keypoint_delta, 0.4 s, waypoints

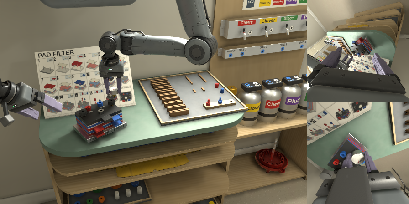R -174 579 1076, 0 100 0, 100 0 2, 39. L -347 491 779, 49 73 47, -87 43 25, 94. Base. Camera 735, -1 51 86, 100 1 0

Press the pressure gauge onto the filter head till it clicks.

R456506434511499504491499493 L500500500 B500500500
